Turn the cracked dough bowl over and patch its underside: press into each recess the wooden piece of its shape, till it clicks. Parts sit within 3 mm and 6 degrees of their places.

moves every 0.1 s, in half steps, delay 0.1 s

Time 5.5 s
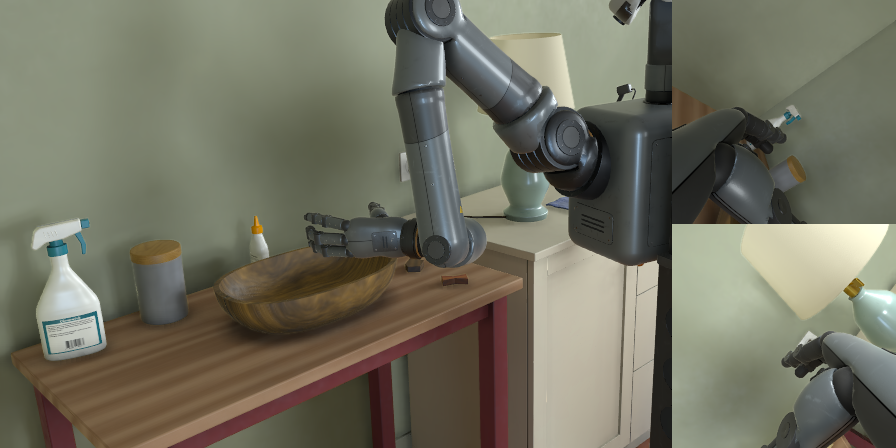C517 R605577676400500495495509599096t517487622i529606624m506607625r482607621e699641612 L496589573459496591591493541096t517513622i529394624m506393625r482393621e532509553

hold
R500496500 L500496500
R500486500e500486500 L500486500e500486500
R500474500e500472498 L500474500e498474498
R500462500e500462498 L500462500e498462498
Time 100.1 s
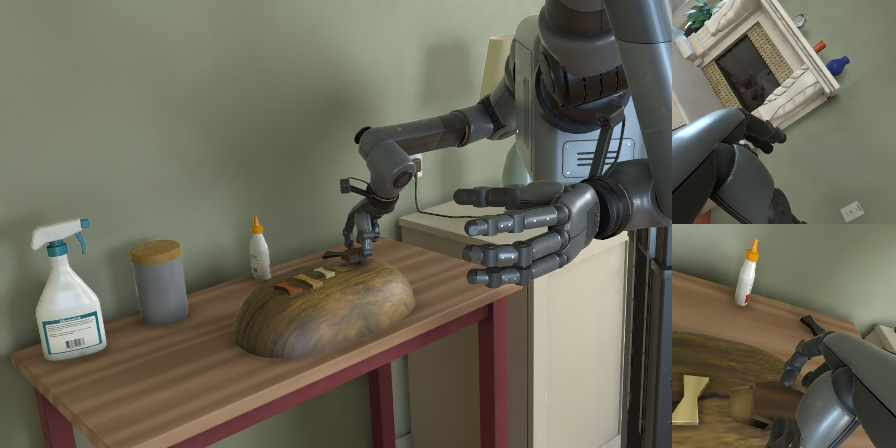C517 R503629633484598488476508597019t517521608i526569609m506545564r487542557e584568673 L527550432400496507507493600096t517513622i529394623m506393625r482393621e562470455

R490500496496498500500e490492504
R492502498496498500500e492496502
R490502498496498500500e494498500
R490502498496498500500
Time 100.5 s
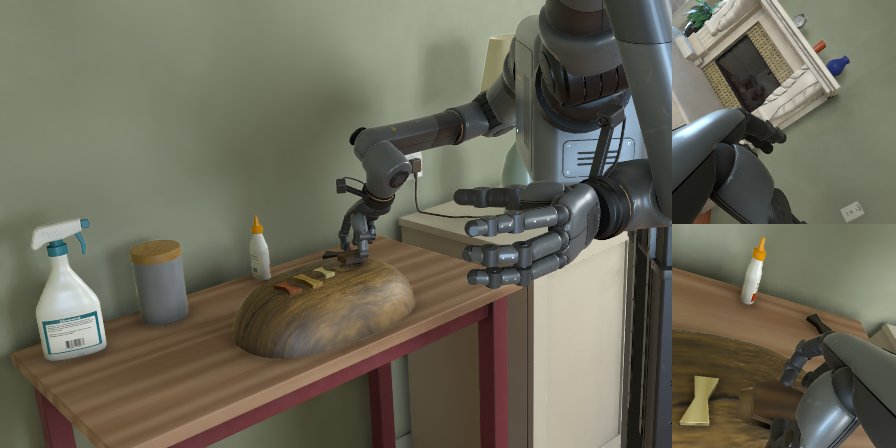C517 R501629633484598485475510596019t517521608i526569609m506545564r487542557e582567673 L527550432400496507507493600096t517513622i529394623m506393625r482393621e562470455

R490502496496498500500
R492504496
R494506498498500500500
R496510500
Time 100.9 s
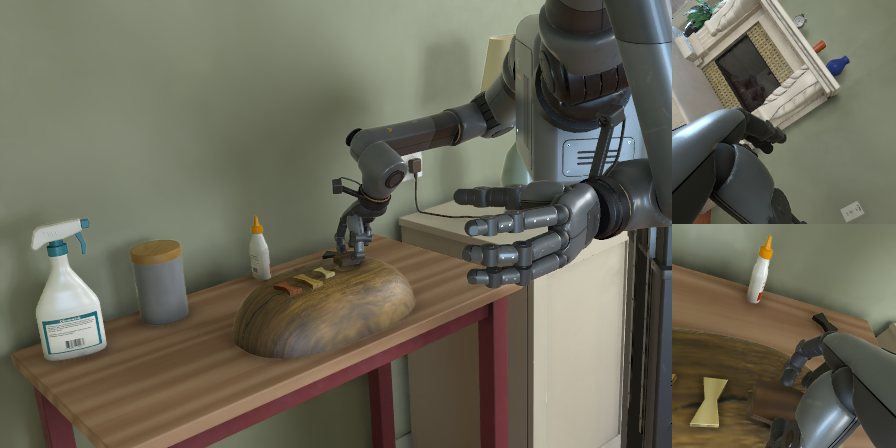C517 R499630632484597483474513596019t517521608i526569609m506545564r487542557e581568673 L527550432400496507507493600096t517513622i529394623m506393625r482393621e562470455

R498510500
R500510500
R502508500
R502506500
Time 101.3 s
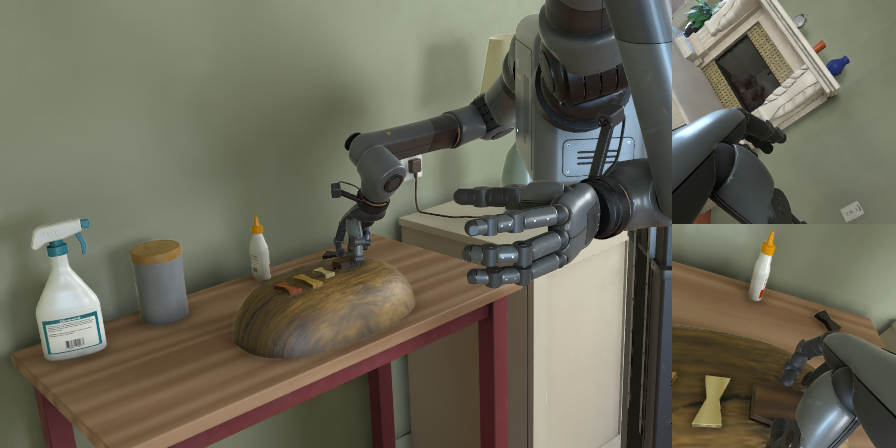C517 R499632632484597482474513596019t517521608i526569609m506545564r487542557e581569672 L527550432400496507507493600096t517513622i529394623m506393625r482393621e562470455

R500506502
R500508502
R500500500t501508497i499494499r500501500
hold
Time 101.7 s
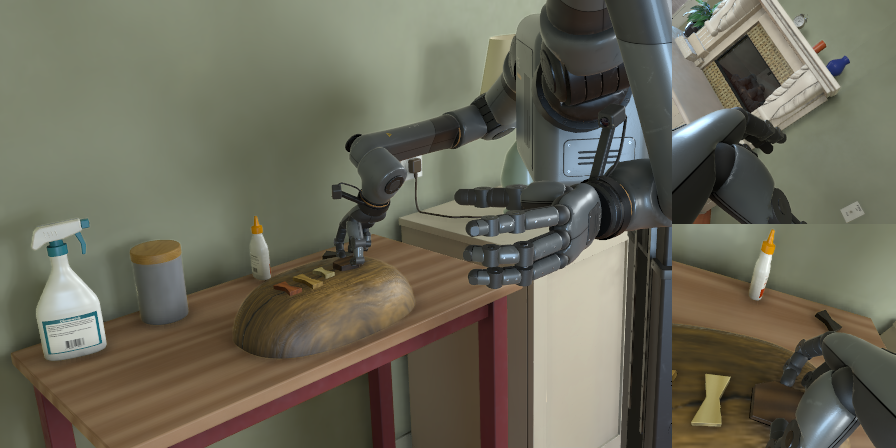C517 R499632632484597482474513596019t517521608i526569608m506545564r486542557e581569672 L528550432400496507507493600096t517513622i529394623m506393625r482393621e562470455

R500500502
hold
hold
hold
Rt502510496i500491497
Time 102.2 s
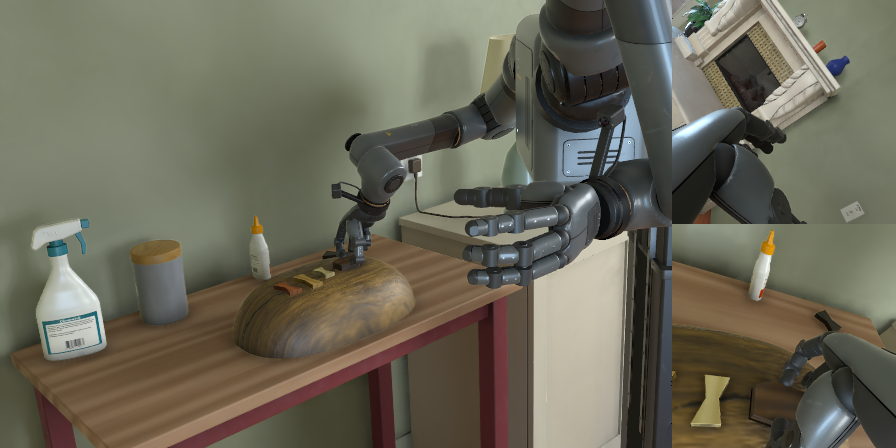C517 R499632632484597482474513596019t517522608i526569609m506545564r486543557e581568672 L528550432400496507507493600096t517513622i529394623m506393625r482393621e562470455

R500504502t503516494i499486494m500500501r500499501
R500506502t503519492i499482492
Rt503520492
Rm500500499r500501499
hold
R500504500
hold
R500502502
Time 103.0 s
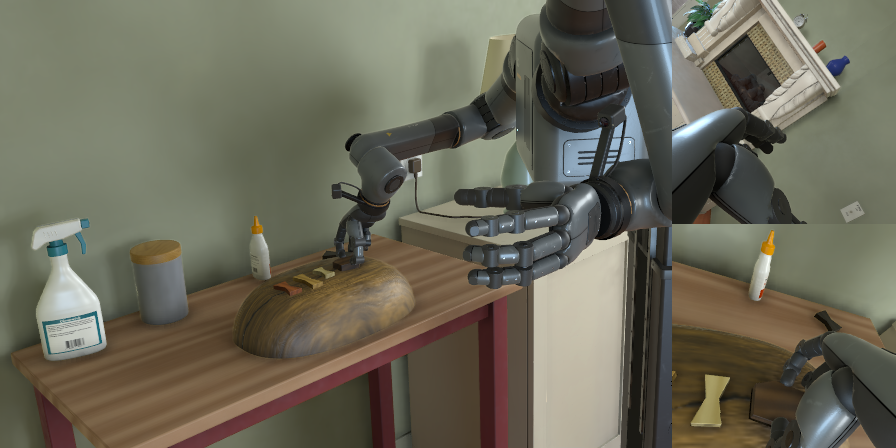C517 R499632632484597483474513596019t517522608i526569609m506545563r486543556e581569672 L528550432400496507507493600096t517513622i529394623m506393625r482393621e562470455

R498500502
hold
R500500502
R504498502
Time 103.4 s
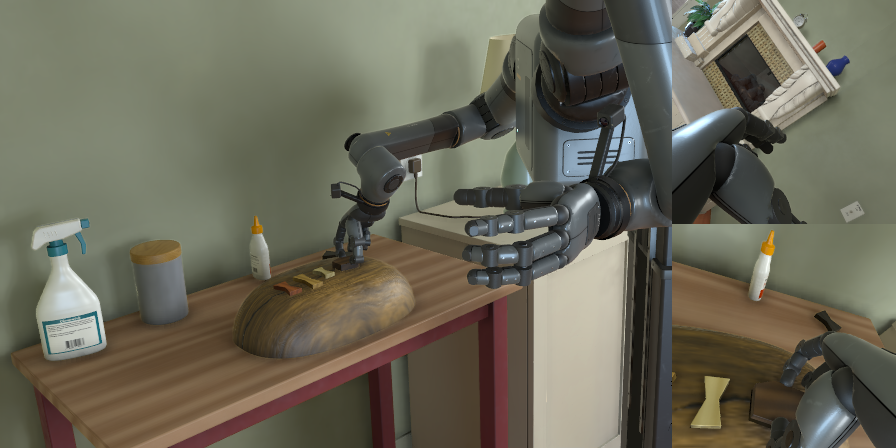C517 R499632632484597482474513596019t517522608i526569609m506545563r486543556e581568673 L527550432400496507507493600096t517513622i529394623m506393625r482393621e562470455

R502502502
R500504500
R500506500
R498506498
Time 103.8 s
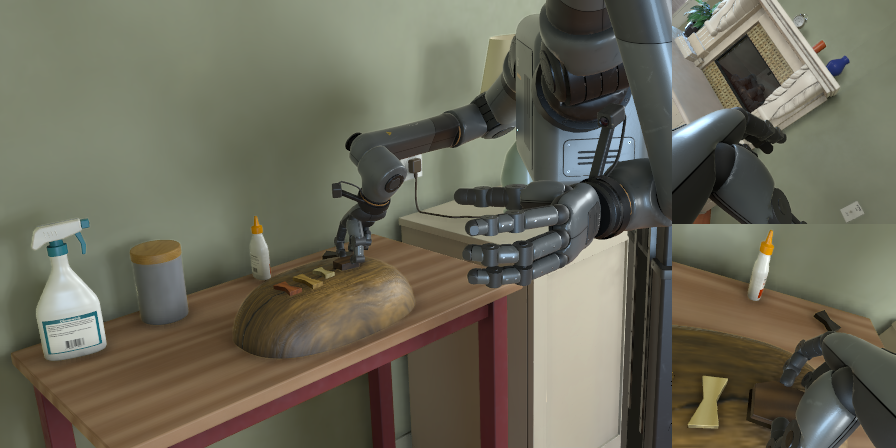C517 R499632632484597482474513596019t517522608i526570609m506545563r486543556e581568673 L528550432400496507507493600096t517513622i529394623m506393625r482393621e562470455

hold
R500506498
R502504496
hold
R500502494
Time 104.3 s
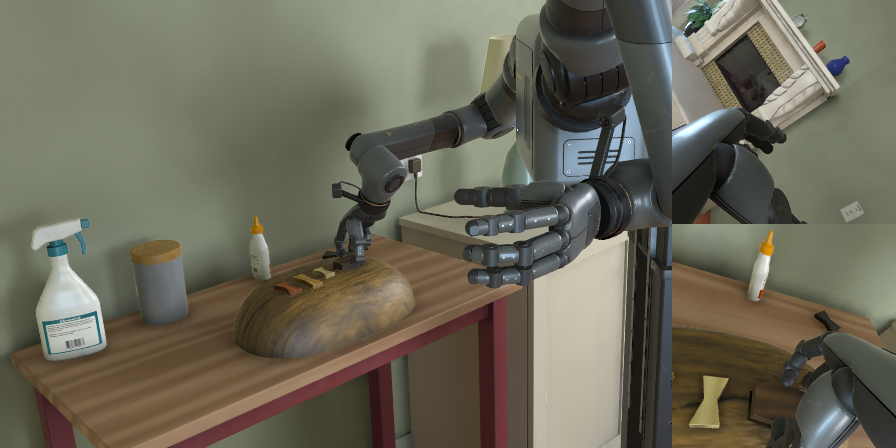C517 R499632632484597483474513596019t517522608i526570609m506545563r486543556e581568673 L528550432400496507507493600096t517513622i529394623m506393625r482393621e562470455

R500500494
hold
R500498498
R498498498
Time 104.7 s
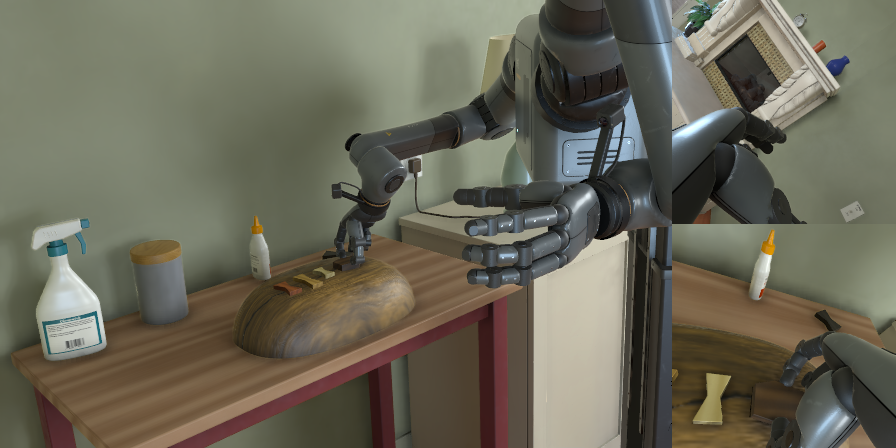C517 R499632631484597482474513596019t517522608i526570610m506545563r486543556e581569672 L527550432400496507507493600096t517513622i529394623m506393625r482393621e562470455

R498502500
R498506500
R500508500
R500506500
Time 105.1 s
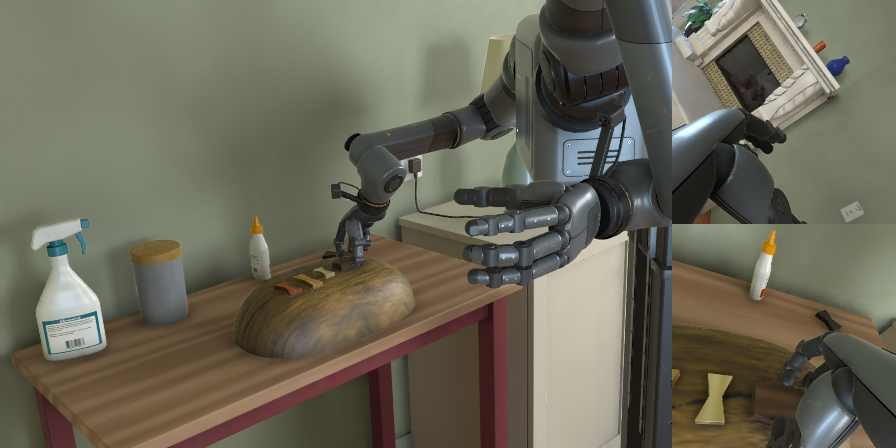C517 R499632631484597482474513596019t516522608i526570610m506545563r486543556e581569672 L528550432400496507507493600096t517513622i529394623m506393625r482393621e562470455

hold
R498502500
R498504500
R500506500498500500500
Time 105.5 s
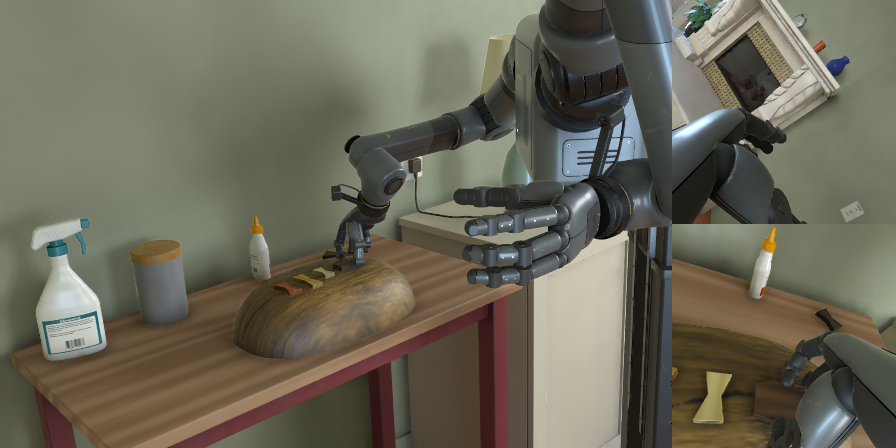C517 R499633631484597482475513596019t517522608i526570610m506545563r486543556e581569672 L528550432400496507507493600096t517513622i529394623m506393625r482393621e562470455

R500508500498502498500
R500510500
R500512500
R500514500
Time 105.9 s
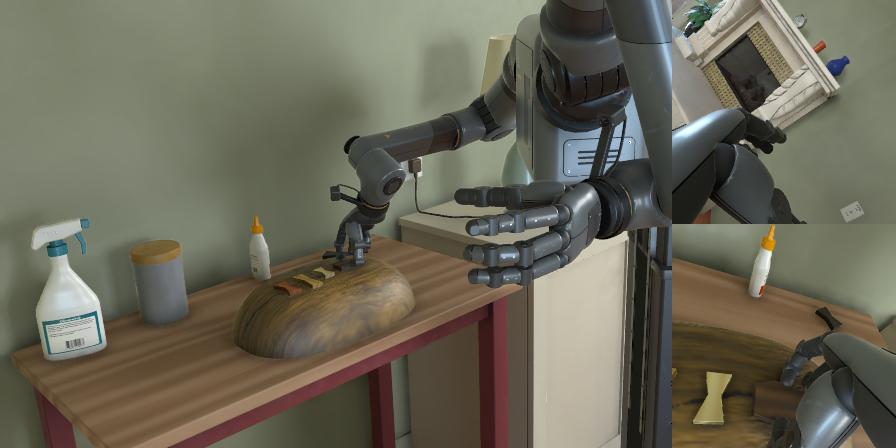C517 R499633631484597482476514596019t516522608i526570609m506545563r486543556e581569672 L528550432400496507507493600096t517513622i529394623m506393625r482393621e562470455

R500516500
R500518500500502500500
R500520500502502500500
R502522500504502500500t503519494i499481491
